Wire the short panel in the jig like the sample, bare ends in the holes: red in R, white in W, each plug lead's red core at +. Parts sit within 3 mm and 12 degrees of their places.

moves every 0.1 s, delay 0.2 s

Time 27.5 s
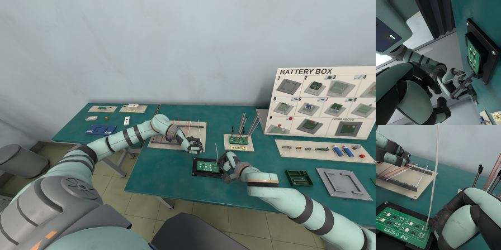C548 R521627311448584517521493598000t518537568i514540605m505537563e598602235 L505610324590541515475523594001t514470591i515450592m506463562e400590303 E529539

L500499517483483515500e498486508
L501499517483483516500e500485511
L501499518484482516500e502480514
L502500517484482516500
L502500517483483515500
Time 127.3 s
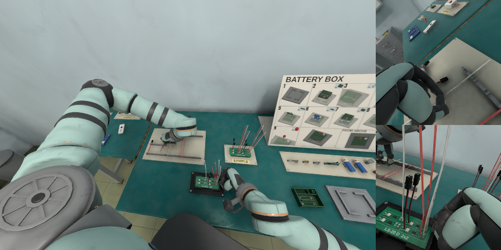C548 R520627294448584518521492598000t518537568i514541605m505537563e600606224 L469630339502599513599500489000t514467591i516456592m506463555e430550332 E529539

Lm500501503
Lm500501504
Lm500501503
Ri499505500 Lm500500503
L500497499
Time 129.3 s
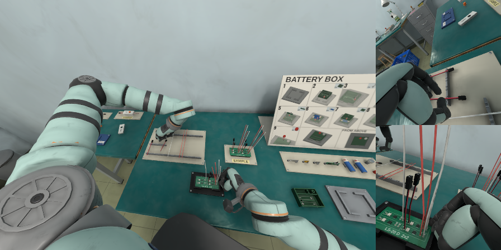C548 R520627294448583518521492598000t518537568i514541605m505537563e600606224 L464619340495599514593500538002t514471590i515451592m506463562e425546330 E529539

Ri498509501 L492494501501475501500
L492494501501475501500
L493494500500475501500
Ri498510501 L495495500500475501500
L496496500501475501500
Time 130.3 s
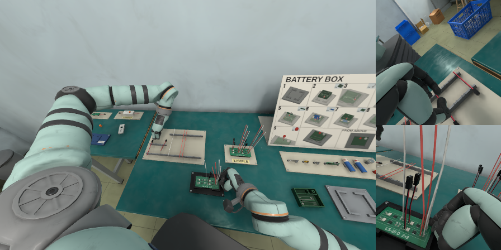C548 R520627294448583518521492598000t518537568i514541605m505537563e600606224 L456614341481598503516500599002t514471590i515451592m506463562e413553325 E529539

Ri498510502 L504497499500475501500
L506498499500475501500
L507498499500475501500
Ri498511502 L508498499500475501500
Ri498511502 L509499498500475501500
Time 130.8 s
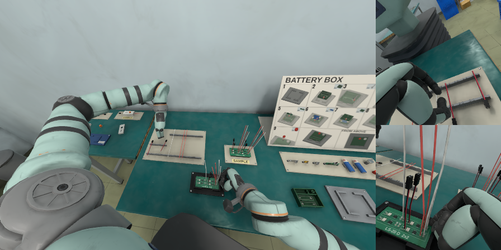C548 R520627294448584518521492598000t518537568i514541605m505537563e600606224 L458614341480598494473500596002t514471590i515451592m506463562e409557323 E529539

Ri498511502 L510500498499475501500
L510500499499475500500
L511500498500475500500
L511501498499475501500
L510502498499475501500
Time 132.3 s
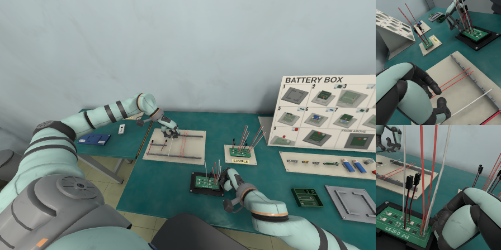C548 R520627294448584518521492598000t518537568i514542605m505537563e600606224 L472619339498596474400500508002t514471590i515451592m506463562e395567309 E529539

hold
hold
L500499500
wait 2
L498504500
L496509500
L495511500499499500500
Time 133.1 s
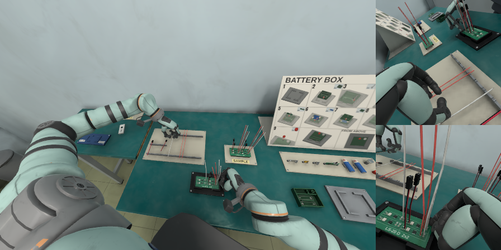C548 R520627294448584518521492598000t518537568i514542605m505537563e600606224 L472619339498596474400500509002t514471590i515451592m506463562e395568309 E529539

L495512500
L497513500
L498513500
L499510499500500500500
L500507499
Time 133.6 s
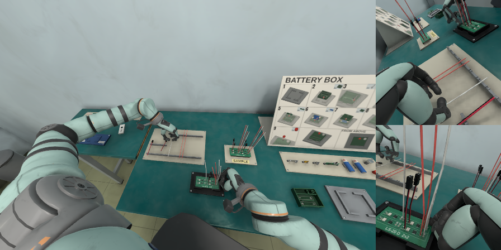C548 R520627294448584518521492598000t518537568i514542605m505537563e600606224 L470626340498596473400500508002t514471590i515451592m506463562e395571308 E529539

Ri498511502 L500505499
L500503499
L500501499
L500500500
hold
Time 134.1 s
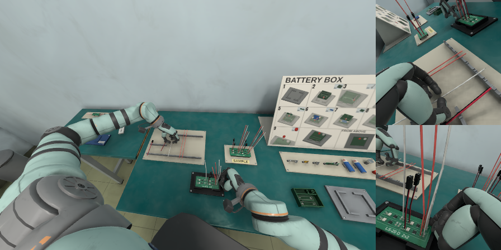C548 R520627294448584518521492598000t518537568i514542605m505537563e600606224 L469630340498596473400500508002t514471590i515451592m506463562e396573308 E529539

L500499499
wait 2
Lt500497500i500503500
Lt501495500i501505500
Li501505500
Lt501496500i501505499
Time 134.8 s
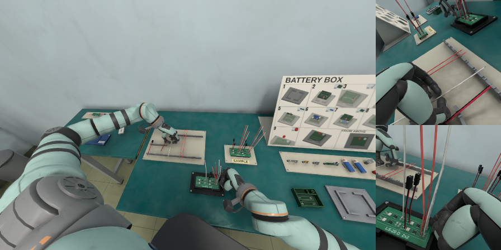C548 R520627294448584518521492598000t518537568i514542605m505537563e600606224 L469631340498596473400500508001t514471590i515451592m506463562e396573308 E529539

Lt500496500
Ri498512502 L500495499t500500499i500501499
Ri498512502 L500490499t500498498i500503498m500500499
Ri498512502 L501483499i500504497m500500497
Ri498512502 L501480499i501504498
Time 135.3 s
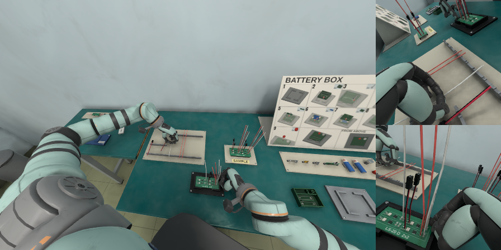C548 R520627294448584518521492598000t518537568i514542605m505537563e600606224 L469630340498596473400500508000t515466591i516456592m506463562e395573308 E529539

L500486499m500500497
Lt500497498m500500497
Ri498511502
Lm500500497
L501497499
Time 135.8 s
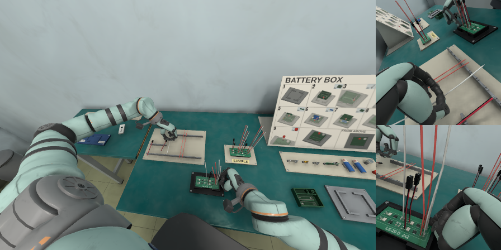C548 R520627294448584518521492598000t518537568i514542605m505537563e600606224 L469624340498596473400500508000t515467590i516457592m506463558e394569308 E529539

L502489494503502497500
L504480489506505494500
L506477483511509490500
L507479479515512486500e484497482
L507483477516513484500
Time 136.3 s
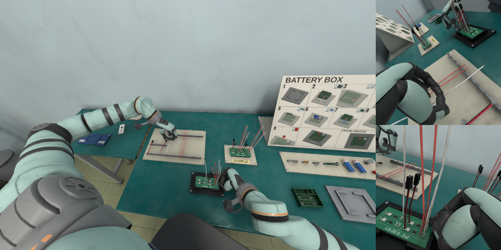C548 R520627294448584518521492598000t518537568i514542605m505537563e600606224 L470620338501597477401504511000t515467590i517457591m506463555e392567307 E529539

L508486476516514483500
L509488476516514483500
L509490477516513483500
L509491477516513484500
L509492476516514484500
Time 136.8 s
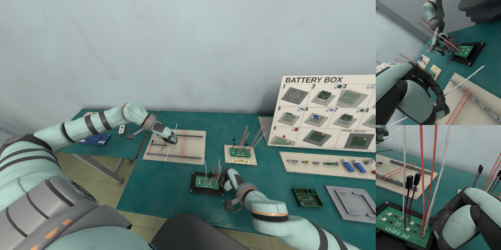C548 R520627294448584518521492598000t518537568i514542605m505537563e600606224 L476610325531595506413526543000t515467590i517457591m506463555e383569294 E529539

L510494476517514484500
L511495477517514484500
L512496478516514484500
L512497478516513483500
L513498478516513484500
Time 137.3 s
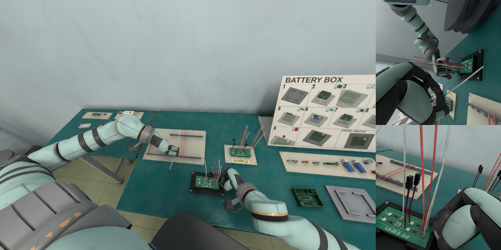C548 R520627294448584518521492598000t518537568i514542605m505537563e600606225 L482607314559578521435531570000t515467590i517457591m506463555e381577285 E529539

L514498478517514484500
L516499478517514484500
L517500478516514484500
L519501479517514484500
L522502480516513485500
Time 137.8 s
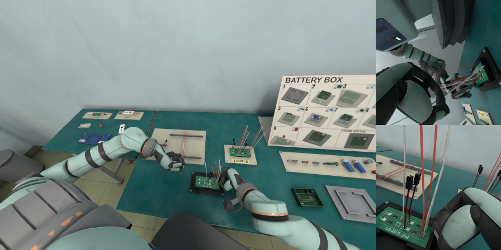C548 R520627294448584518521492598000t518537568i514542605m505537563e600606225 L491605301587544521468519593000t515467590i517457591m506463555e386592277 E529539

L523503483513510488500e519522504
L523504486509508491500
L521504491505504495500
L517503495
L509501498
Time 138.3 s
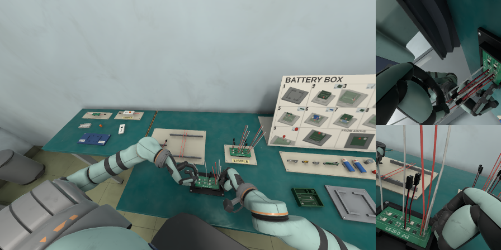C548 R520627294448583518521492598000t518537568i514542605m505537563e600606225 L504607292598518511489501599000t515467590i517457591m506463555e395603280 E529539

hold
hold
hold
L500499499
L500500499
L500502498498501498500
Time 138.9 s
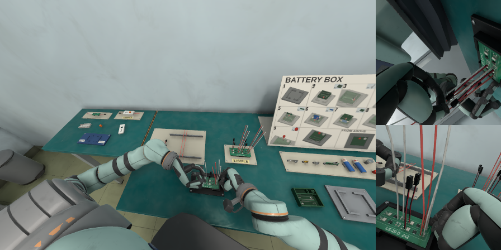C548 R520627294448583518521492598000t518537568i514542605m505537563e600606225 L507607291598518511489500599000t515467590i517457591m506463555e397604281 E529539

L501502498
L501501499499500499500
hold
L500500499
hold
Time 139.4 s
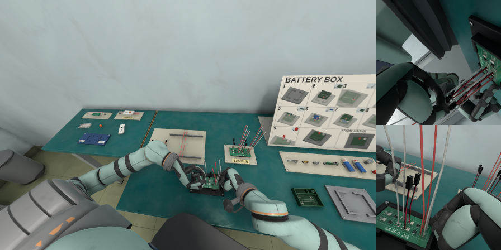C548 R520627294448583518521492598000t518537568i514542605m505537563e600606225 L508609291598516510490502599000t515467590i517457591m506463555e398605280 E529539

hold
hold
L500500500
Ri499510501 L500501500
L500502499
L500502499
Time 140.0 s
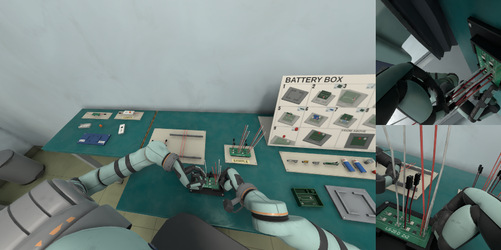C548 R520627294448583518521492598000t518537568i514542605m505537563e600606225 L508609291598516510490502599000t515467590i517457591m506463555e398605280 E529539

hold
Lt502497498m500500499
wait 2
Ri498510501 Lt501498499i500502499
Lt499500500i500499500m500500501
Lt499501500
Lt499502500i500498500
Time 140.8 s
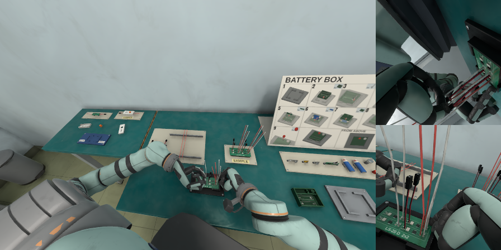C548 R520627294448583518521492598000t518537568i514542605m505537563e600606225 L507610291598516510490502599000t515467590i516457591m506463555e398605279 E529539

Lt500504500i500495500m500500501
Lt500503500i499494500m500500504
Lm500500505
Lm499500505
L493498501m499500504
L479498505
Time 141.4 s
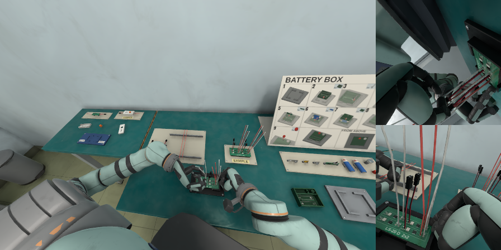C548 R520627294448583518521492598000t518537568i514542605m505537563e600606225 L508610291598516510490502599001t514470590i516451591m506463559e398605279 E529539

L470498512498498502500
L469497522493496506500
L475497527488493509500
Ri498510501 L484497526485490513500
L490497522483489515500
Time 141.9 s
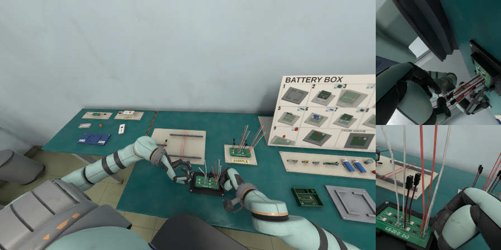C548 R520627294448584518521492598000t518537568i514542605m505537563e600606225 L494610300596525514483511598002t514471590i516450591m505463562e389597277 E529539

L492497521482488515500
L494498520482488515500
L495498519482488515500e498488512
L496499519482488515500
L497499519482488516500
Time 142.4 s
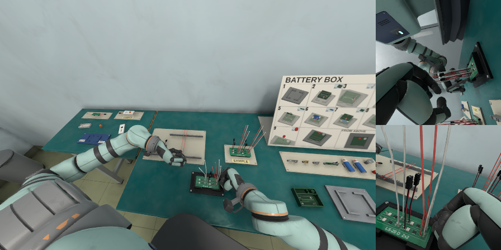C548 R520627294448584518521492598000t518537568i514542605m505537563e600606225 L489610311582554519459532585002t514471590i516450591m505463562e386590282 E529539

L498499519482488516500
L499500519482488515500
L499501519482488515500
L499502518482488516500
L499502518482488516500
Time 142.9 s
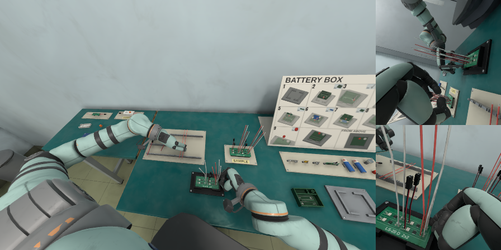C548 R520627294448584518521492598000t518537568i514542605m505537563e600606224 L487611321558581511431541559002t514471590i516450591m505463562e387581292 E529539

Ri498511502 L500503519482488515500
L501504519482488515500
L501506519482488516500
L502507517484489514500
L502506514486491512500
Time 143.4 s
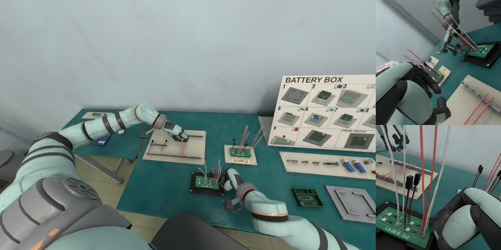C548 R520627294448584518521492598000t518537568i514542605m505537563e600606224 L486615333528595487408530524002t514471590i516450591m505463562e393572306 E529539

L502506511489493510500
L502505508493495507500
L501503504496497504500
L500501501
hold
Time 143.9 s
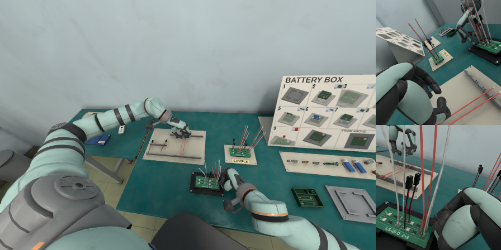C548 R520627294448584518521492598000t518537568i514542605m505537563e600606224 L486618338516595472402519508002t514471590i516450591m505463562e399572311 E529539

hold
hold
L497505499
L494512499
L494515499
L495516500
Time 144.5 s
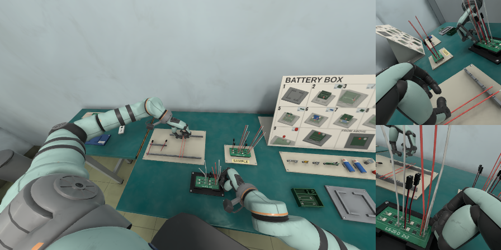C548 R520627294448583518521492598000t518537568i514542605m505537563e600606224 L485620338515595471402518508002t514471590i516450591m505463562e399573312 E529539

L497514500
L499511499
L500508499e502509498
L500505499
hold
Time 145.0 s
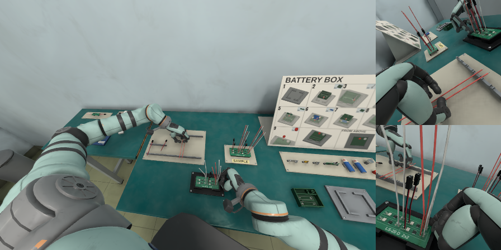C548 R520627294448584518521492598000t518537568i514542605m505537563e600606224 L483628338515595471402518508002t514471590i516450591m505463562e399576310 E529539

L500500500
hold
hold
hold
Lt500495500i500505500
